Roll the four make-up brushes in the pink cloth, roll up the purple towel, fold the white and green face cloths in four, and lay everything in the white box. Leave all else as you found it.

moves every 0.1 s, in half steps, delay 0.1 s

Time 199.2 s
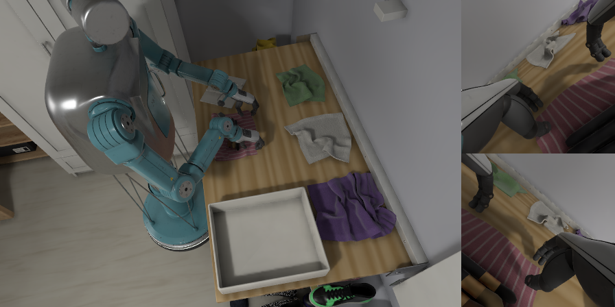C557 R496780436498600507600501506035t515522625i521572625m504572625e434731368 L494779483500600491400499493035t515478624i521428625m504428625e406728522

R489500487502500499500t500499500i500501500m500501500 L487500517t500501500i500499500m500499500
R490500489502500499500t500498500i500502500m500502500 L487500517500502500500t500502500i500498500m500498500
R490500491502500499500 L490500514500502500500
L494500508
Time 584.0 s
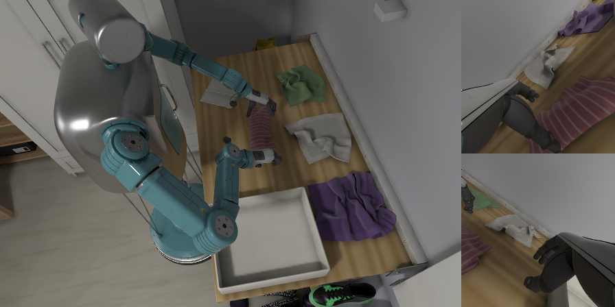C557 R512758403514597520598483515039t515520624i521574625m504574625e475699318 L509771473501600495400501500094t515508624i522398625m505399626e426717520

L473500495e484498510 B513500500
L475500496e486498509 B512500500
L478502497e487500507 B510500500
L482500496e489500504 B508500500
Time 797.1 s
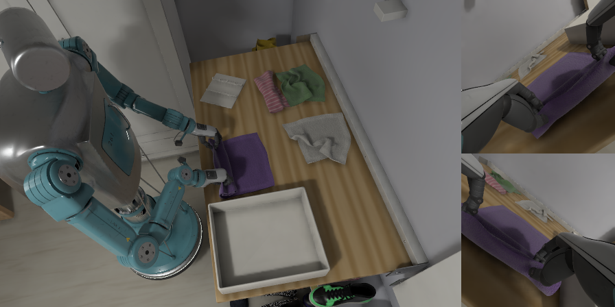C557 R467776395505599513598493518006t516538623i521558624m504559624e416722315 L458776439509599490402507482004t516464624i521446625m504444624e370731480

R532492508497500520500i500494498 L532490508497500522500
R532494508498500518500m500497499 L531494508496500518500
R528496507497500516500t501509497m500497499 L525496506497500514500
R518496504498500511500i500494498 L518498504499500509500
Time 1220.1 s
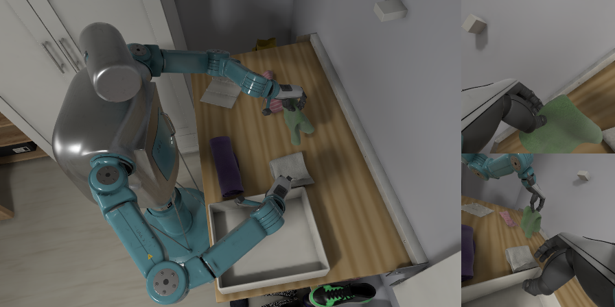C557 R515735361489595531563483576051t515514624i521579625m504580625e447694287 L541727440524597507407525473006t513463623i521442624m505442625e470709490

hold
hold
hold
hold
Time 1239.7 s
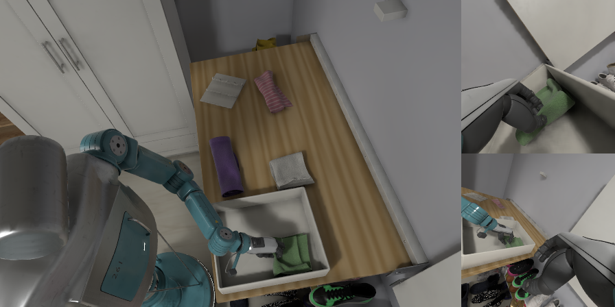C557 R498725248493595532573483567051t515514624i521579625m504580625e421700191 L512778322533594494406531484006t514463623i521442624m505442625e431739382

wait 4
L502500499
hold
L502498499502500499500t502493498i500505499m500502499
Lt502501500i500499500m500498500
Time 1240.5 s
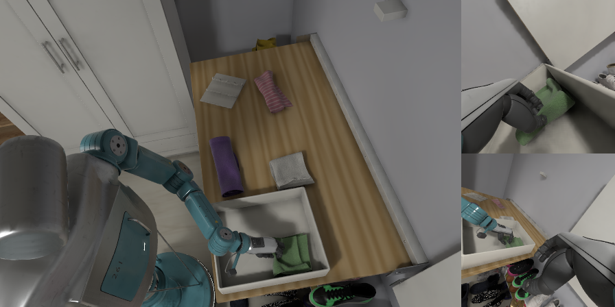C557 R498725248493595532573483567051t515514624i521579625m504580625e421700191 L512778322533594495406532484006t514463623i521442625m505442625e431739382

Lt501506501i500495501m500495500
L501500502
Lt501508501i500493500m500494500
Lt501505501i500497500m500498500
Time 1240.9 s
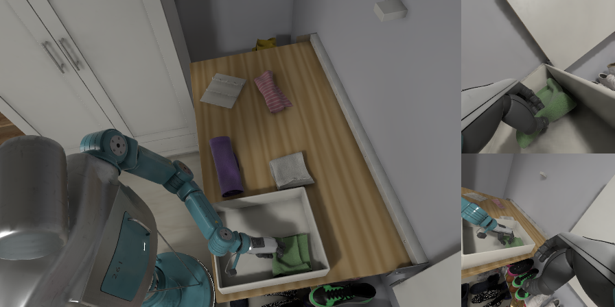C557 R498725248493595532573483567051t515514624i521579625m504580625e421700191 L512777322533594495407532484020t515471624i521436625m504436625e432739382

L502500499t500506500i500495500m500495500
Lt500502500i500498500m500498500
L503498501499500498500t500504500i500495500m500495500
Lt500501500i500498500m500498500
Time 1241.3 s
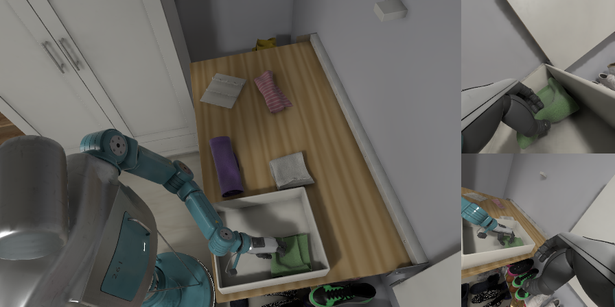C557 R498725248493595532573483567051t515514624i521579625m504580625e421700191 L513777322533594495407532484027t515474624i521432625m504433625e432738382

Lt500505500i500495500m500494500
Lt500502500i500498500m500498500
Lt500506500i500494500m500494500
L503502501t500502500i500498500m500498500
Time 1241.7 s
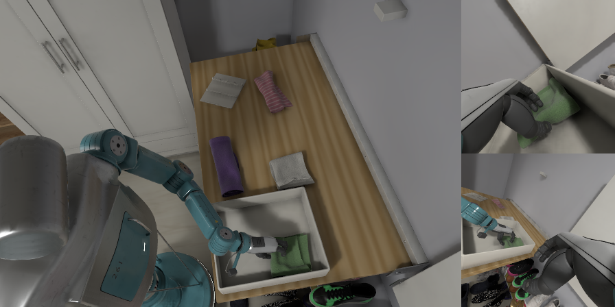C557 R498725248493595532573483567051t515514624i521579625m504580625e421700191 L513777323534594495407532484035t515478625i521428625m504428625e432738382

L503502501499500498500t500507500i500494500m500494500
Lt500502500i500499500m500498500
L502500499t500507500i500494500m500493500
Lt500502500i500499500m500498500
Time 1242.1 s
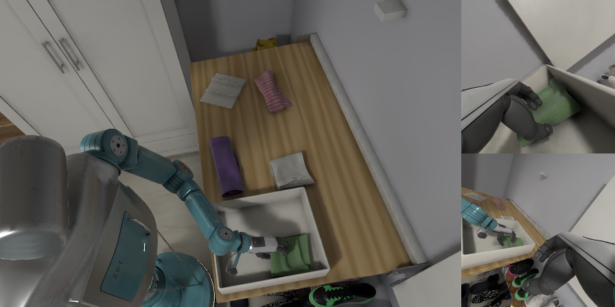C557 R498725248493595532573483567051t515514624i521579625m504580625e421700191 L513777323534594494407533484047t515484625i521422625m504422625e432739382

L502500499499500498500t500507500i500494500m500493500
Lt500502500i500498500m500499500
L501502502t500505500i500494500m500495500
L501500502498500501500
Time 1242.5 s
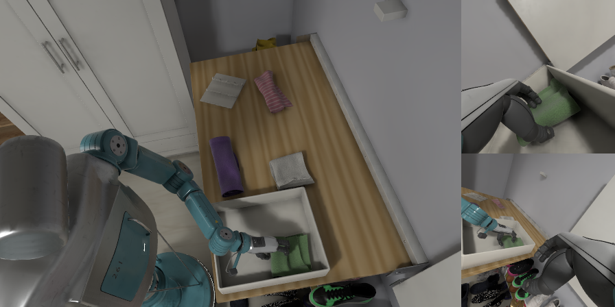C557 R498725248493595532573483567051t515514624i521579625m504580625e421700191 L513777323535593494407534484054t515488625i521419625m504419625e431739382

Li500497500
L500500500
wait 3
L503494501501500502500
L505488502502500506500t501499500e516492503
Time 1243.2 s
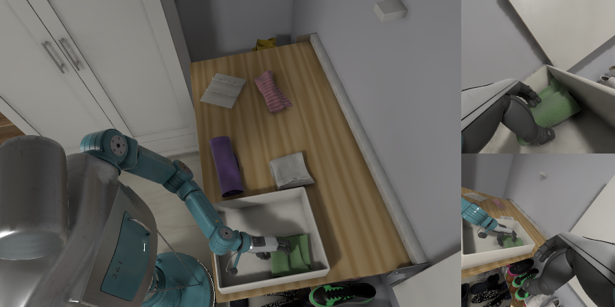C557 R498725248493595532573483567051t515514624i521579625m504580625e421700191 L514777323534594493407533483059t515490625i521416625m504416625e432738382

L508480504504500511500i500501500m500501500
L510478505504500516500t500498500i500502500m500502500
L515482505504502518500t500496500m500501500
L517490507505502520500t500498500i500502500m500502500
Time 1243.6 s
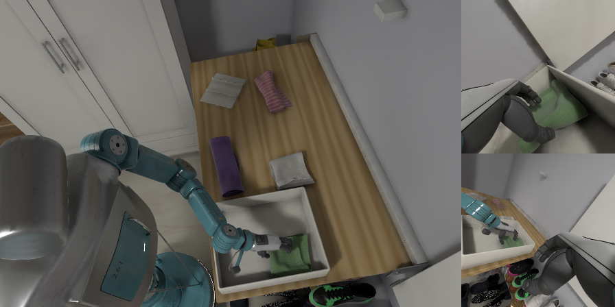C557 R498725248493595532573483567051t515514624i521579625m504580625e421700191 L515774324527596495405526484057t515489625i521417625m504417625e437736382

L520496508506500521500t500497500i500502500m500501500
L524498508504500522500t500493500i500505500m500503500
L527500510504502522500t500499500i500501500m500501500
L527502510505502520500t500501500
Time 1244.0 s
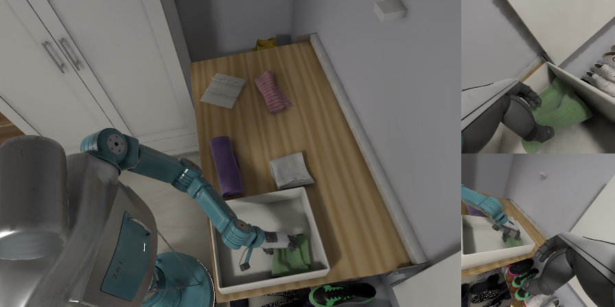C557 R498725248493595532573483567051t515514624i521579625m504580625e421700191 L519773325512599498402511486049t515484625i521420625m504419625e443732380

L519506506503500514500
L510508503
L503514501501500502500
L501520502
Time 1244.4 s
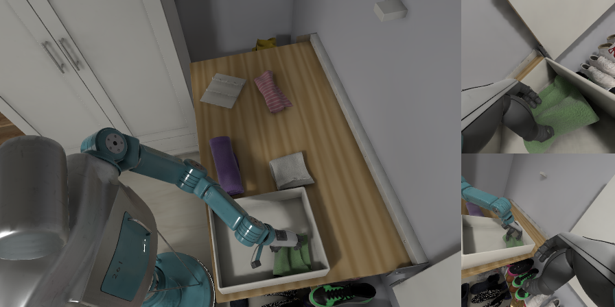C557 R498725248493595532573483567051t515514624i521579625m504580625e421700191 L522774327503600500401503486052t515486625i521419625m504419625e446731378

L500520500
L500516500
L500510500
hold
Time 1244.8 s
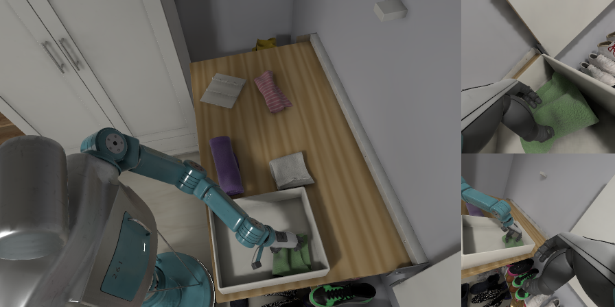C557 R498725248493595532573483567051t515514624i521579625m504580625e421700191 L522778327503600500401503486052t515487625i521419625m504419625e445731377

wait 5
Lm499501500
L500502500t500501499
hold
hold
L500502500m500500501
hold
Lt500499501
L500502500
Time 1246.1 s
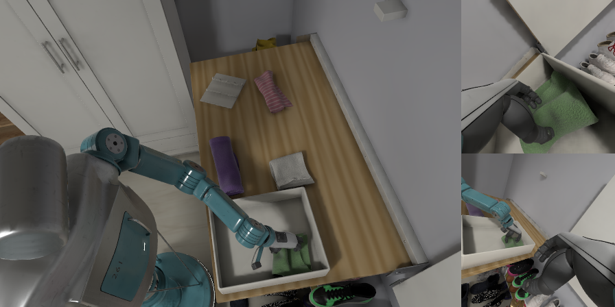C557 R498725248493595532573483567051t515514624i521579625m504580625e421700191 L522778327503600500401503486053t515487624i521419625m504420626e445731377

Lm501500500
Lt500499500
hold
Lm500500499
Li500501500
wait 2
L500502500501500502500
hold
L502502499499500503500
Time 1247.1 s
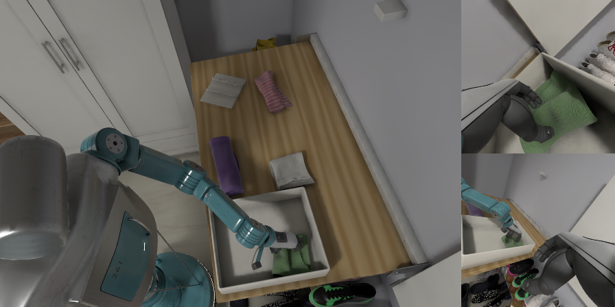C557 R498725248493595532573483567051t515514624i521579625m504580625e421700191 L522779327502600500401502486052t515487624i521420625m504419625e445731377

L502504499499500504500
hold
L500502500
Lm500500501
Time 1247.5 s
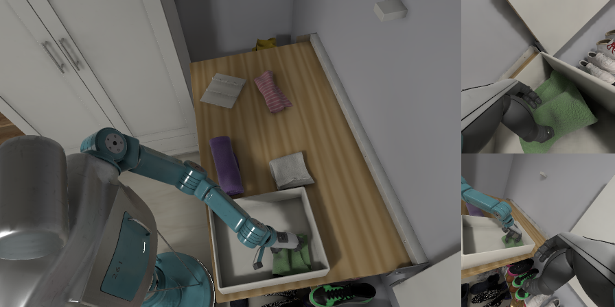C557 R498725248493595532573483567051t515514624i521579625m504580625e421700191 L522779327501600500401501486052t515487624i521420625m504420625e446731376

L500504500
hold
Li500500499m500499500
Lt500501500i500498500m500497500
L503504501i500499500m500498500
L504504501t500504500i500496500m500495500
L507502502t500502500i500498500m500497500
L507502502t500506500i500493500m500493500
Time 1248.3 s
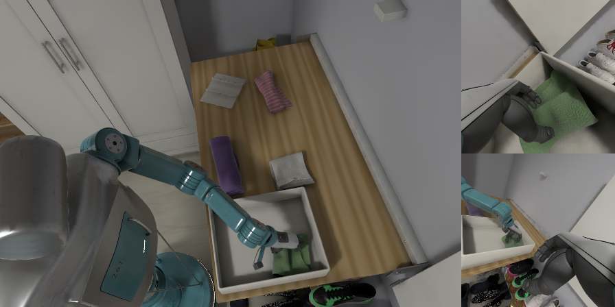C557 R498725248493595532573483567051t515514624i521579625m504580625e421700191 L523779327501600500401501486056t515489624i521418625m504418625e446730376

L507504502t500502500i500497500m500496500
L507504502t500507500i500492500m500492500
Lt500503500i500496500m500496500
L506502500t501507500i500492500m500492500
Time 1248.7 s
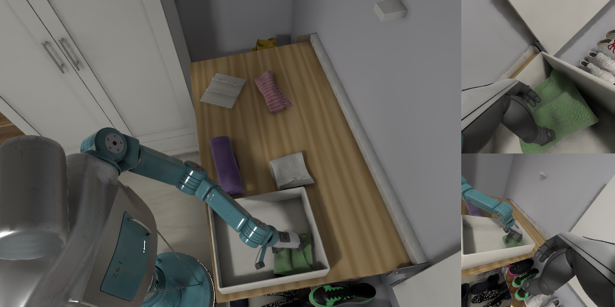C557 R498724248493595532573483567051t515514624i521579625m504580625e421700191 L524779327501600500401501486066t515494624i521413625m504413625e447730376

L506502500
L507502502t501507500i500492500m500492501
L507504502t500503500
Lt500499500
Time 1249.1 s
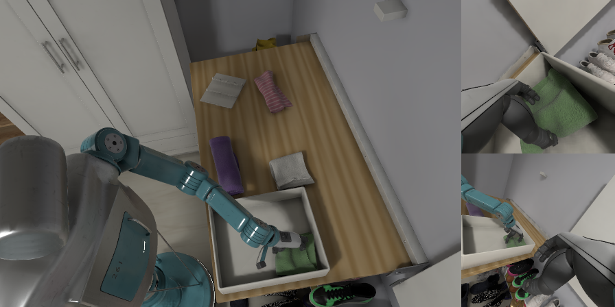C557 R498725248493595532573483567051t515514624i521579625m504580625e421700191 L525779327501600500401501486081t515501624i521405625m504405625e447730375

Lt500494500i500503500m500502500
L502502499t500489501i500508501m500505500
Lt500486501i500511501m500507500
L500504500t500488500i500510500m500507500
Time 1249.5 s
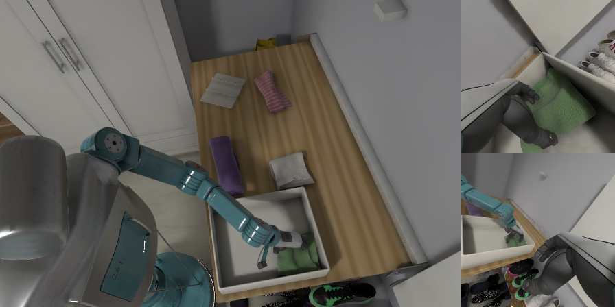C557 R498725248493595532573483567051t515514624i521579625m504580625e421700191 L526779327501600500401501486071t515494625i521408626m504407625e448730375

hold
Lt500497499i500505499m500505499
Li500504500m500506500
Li500504500
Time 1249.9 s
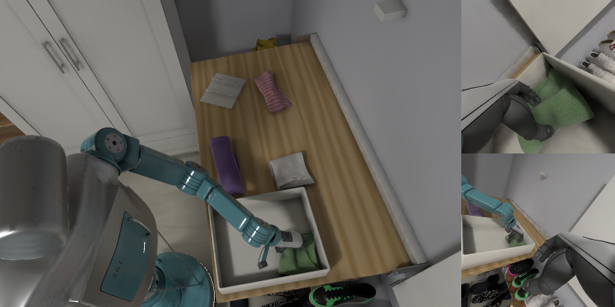C557 R498725248493595532573483567051t515514624i521579625m504580625e421700191 L526779327501600500401501486054t515485624i521416625m504414625e448730375

Lt500501500m500504500
Lm500503500
Lm500503500
hold
L498504501499500503500t500501500i500501500
L498502501499500504500t500503500i500499500m500501500
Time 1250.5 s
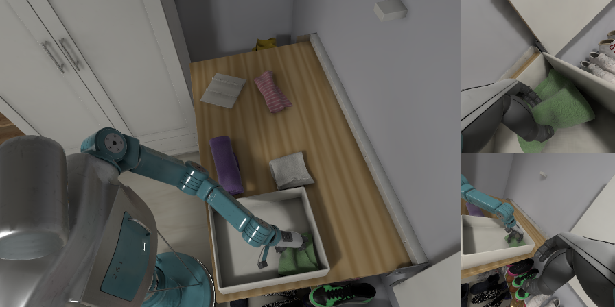C557 R498725248493595532573483567051t515514624i521579625m504580625e421700191 L526779327501600500401501486053t515486624i521419625m504417625e448730375

L501500502498500507500t500504500i500498500m500499500
L501500504499500509500t500504500i500497500
L501500504499500509500m500499500
L501500504500500506500t500501500i500498500
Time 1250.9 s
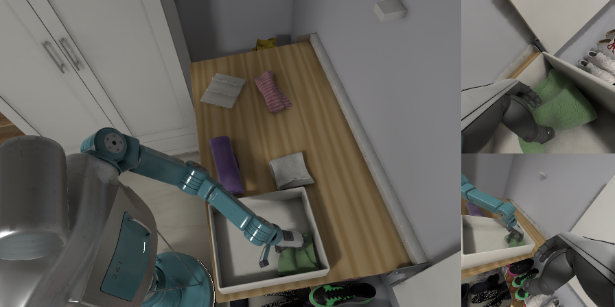C557 R498725248493595532573483567051t515514624i521579625m504580625e421700191 L526779328496600499401496486058t515490624i521417625m504416625e449729375

L501502502499500504500t500502500i500496500m500498501
L499502503t500501500i500497500m500499501
Lt500504500i500493500m500495501
L496502501501500502500t500501500i500496500m500498500
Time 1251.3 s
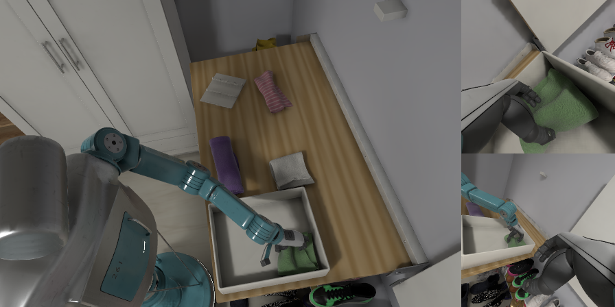C557 R498725248493595532573483567051t515514624i521579625m504580625e421700191 L525778328494600499401494487061t515491624i521415625m504415626e449728375

L496502501t500504500i500492500m499494500
L496502499t500501500i500496500m499497500
Lt500504500i500493499m499494500
L496502501t500502500i500496499m500496500
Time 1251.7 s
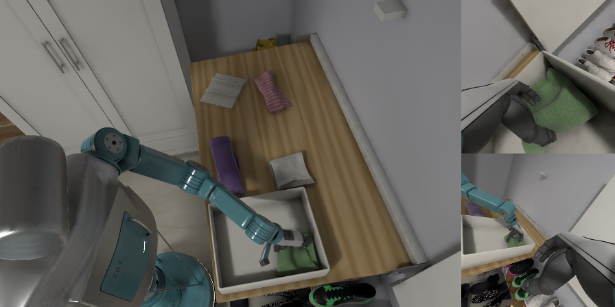C557 R498725248493595532573483567051t515514624i521579625m504580625e421700191 L524778328494600499401494487069t515494624i521410626m504410625e449728375

L496502501t500504500i500493499m500494500
Lt500502500i500496500m500497500
L498502501t500504500i500494500m500495500
L497502499t500502500i500497500
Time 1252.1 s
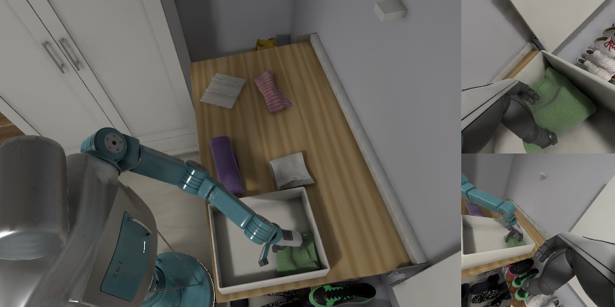C557 R498725248493595532573483567051t515514624i521579625m504580625e421700191 L524778328494600499401494487077t515497624i521405625m504406625e448729375

L497504499t500503500i500497500m500496500
L498504501
L498502501i501500500
Lm500499500
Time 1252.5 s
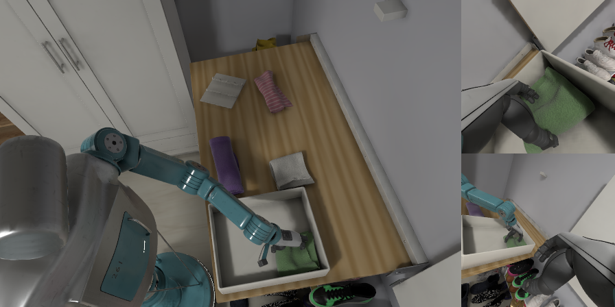C557 R498725248493595532573483567051t515514624i521579625m504580625e421700191 L523778328494600499401494487083t515501624i521402625m504403625e448729376

L500502500500500500500t500496500i500502500m500501500
Lt500491501i500506501m500503500
Lt500488501i500508502m500505501
Lt500492500i500507501m500505500
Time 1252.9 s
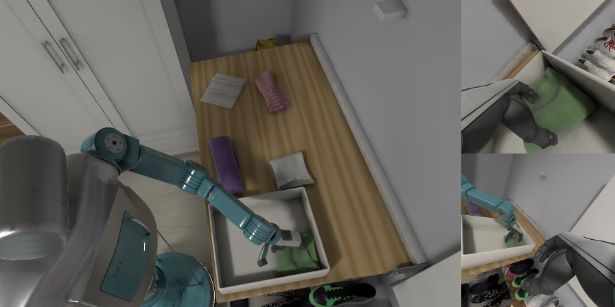C557 R498725248493595532573483567051t515514624i521579625m504580625e421700191 L523778328495600499401494487070t515492625i521407626m504406625e448729376

Lt500498500i500504500m500503500
Lm500502500
Lm500502500
Lt500502500
Li500501500
L500500500t500502499
L500494500
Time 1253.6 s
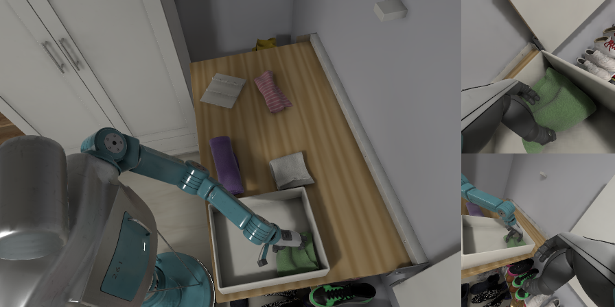C557 R498725248493595532573483567051t515514624i521579625m504580625e421700191 L523778328494600499401494487069t515493625i521408626m504408625e448729376

L498486501499500498500t500503500i500499500m500500501
L498478501t500505500m500499500
L500470500501500496500t500506500m500499500
L501460502501502496500t500503500i500501500m500501500
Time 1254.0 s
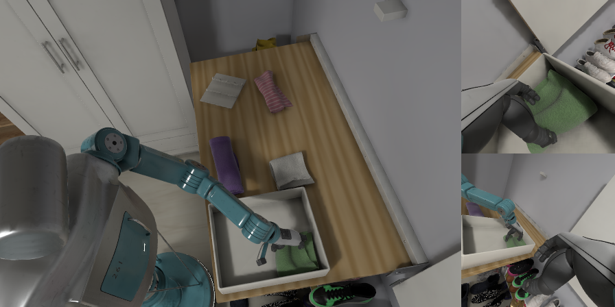C557 R498725248493595532573483567051t515514624i521579625m504580625e421700191 L523774328496600499401496487074t515497625i521408626m504408625e448729377

L499452504500506494500t500501500m500501500
L498444505501512491500t500498500i500502500m500502500
L496442508501516491500t500497500i500501500m500501500
L497446510500518489500t500493500i500503500m500502500
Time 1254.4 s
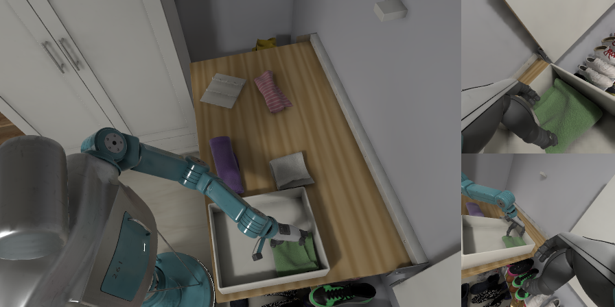C557 R498725248493595532573483567051t515514624i521579625m504580625e421700191 L523763329502600500400502494073t515497625i521409626m504409625e448728381

L498460511500520489500t500499500i500499500m500501500
L498474511500520489500t500496500i500503500m500503500
L496486512499520492500t500501500i500502500e493492541
L495490515499520492500t500497500i500502500m500501500
